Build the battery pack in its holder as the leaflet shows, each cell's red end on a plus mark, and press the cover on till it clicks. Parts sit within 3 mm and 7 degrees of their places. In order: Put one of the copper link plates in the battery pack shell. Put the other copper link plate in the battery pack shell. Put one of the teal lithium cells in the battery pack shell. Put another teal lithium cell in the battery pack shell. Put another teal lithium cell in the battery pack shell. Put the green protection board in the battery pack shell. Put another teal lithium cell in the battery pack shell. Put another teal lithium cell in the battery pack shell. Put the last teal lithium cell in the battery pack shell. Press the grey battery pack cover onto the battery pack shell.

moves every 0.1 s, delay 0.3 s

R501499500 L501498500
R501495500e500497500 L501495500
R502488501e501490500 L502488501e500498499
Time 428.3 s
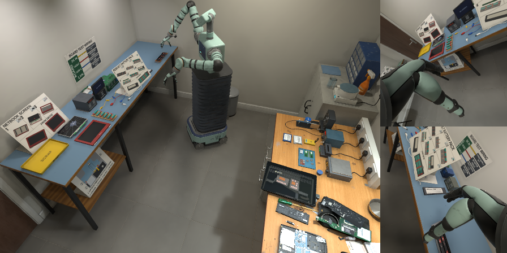C545 R429794858500600500405500470081t513490603i518589604m503590605e498695873 L455780659500600500595500530081t513510603i518411604m503411605e549733644

R502481501e501483501 L502480501e500496498
R502478500e499480501 L502479500e499492498
R501481500e498482503 L501482500e499492499
R500489500e497490503 L500489500e498498499
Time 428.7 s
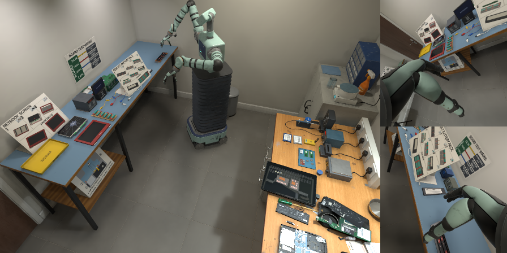C545 R429791858500600500405500470081t513490603i518589604m503590605e499693873 L455776659500600500595500530081t513510603i518411604m503411605e549732644

Re498497501 L500497500e498503499
L500500501
hold
hold
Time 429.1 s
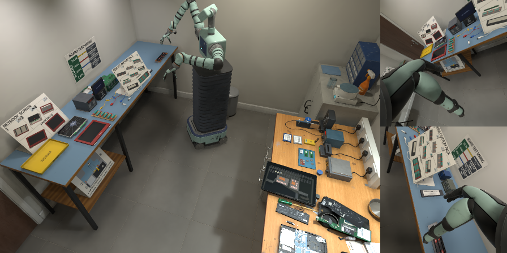C545 R429785857500600500405500470081t513490603i518589604m503590605e498686873 L455770659500600500595500530081t513510603i518411604m503411605e548730643

hold
R502498501
hold
Ri501500500m501500500
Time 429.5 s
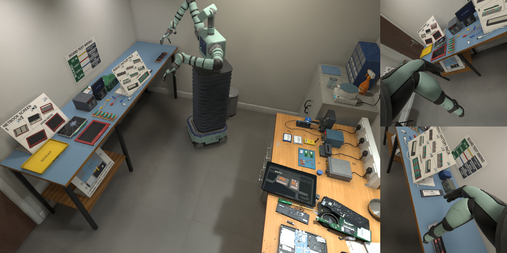C545 R429785857500600500405500470081t513490603i518589604m503590605e498686873 L455770659500600500595500530081t513510603i518411604m503411605e548730643

Ri502500500m502500500
hold
hold
hold
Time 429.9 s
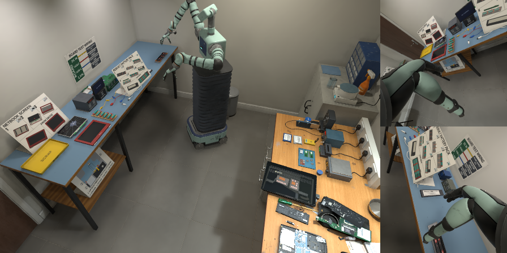C545 R429785858500600500405500470081t513490603i518589604m504590605e498686873 L455770659500600500595500530081t513510603i518411604m503411605e548730643

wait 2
R500499500
R494499500501499502500
R483499501504498504500
R472499503507497506500e487514511
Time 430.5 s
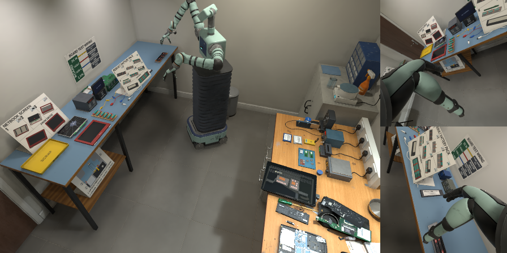C545 R429785858500600500405500470081t513490603i520589604m505590605e498686873 L455770659500600500595500530081t513510603i518411604m503411605e548730643

R462498505508497507500e485523519
R456496508509499508500e486531526
R456493516509501506500e489538531
R461489526507503503500e494544534
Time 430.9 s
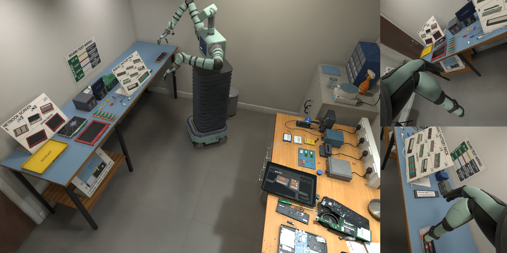C545 R419785858493600507406496467081t513490603i520589604m505590605e494689876 L455770659500600500595500530081t513510603i518411604m503411605e548730643

R472488538504505500500e501547534
R485488550501506496500e508546531
R500488559497505493500e515544529
R514487564494503493500e522539525
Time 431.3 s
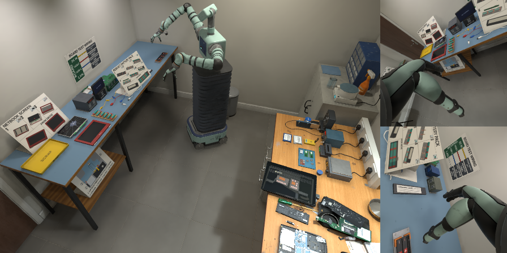C545 R401783867489598519405495468081t513490603i520589604m505590605e489705887 L455770659500600500595500530081t513510603i518411604m503411605e548730643

R525487564492500494500e525532520
R532487561491499496500e527526516
R532487551491498499500e523520512
R529490540494498501500e520512508
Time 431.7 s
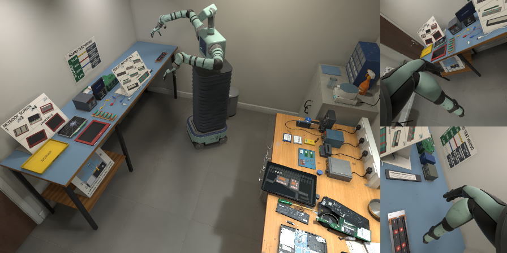C545 R402778893500599513404503474081t513490603i520589604m505590605e495724900 L455770659500600500595500530081t513510603i518411604m503411605e548730643

R521493525496498501500e515505504
R511495511e505503502
hold
hold
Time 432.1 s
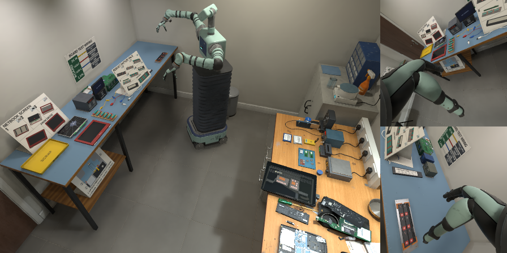C545 R415774913500600501404500471081t513490603i520589604m505590605e507733906 L455770659500600500595500530081t513510603i518411604m503411605e548730643

hold
hold
hold
hold
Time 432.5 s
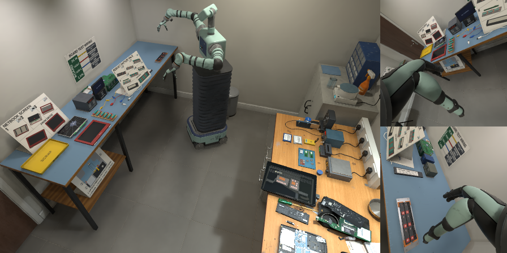C545 R416773915500600500405500470081t513490603i520589604m505590605e508734907 L455770659500600500595500530081t513510603i518411604m503411605e548730643

R503497499
R503496499
hold
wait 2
B504499505
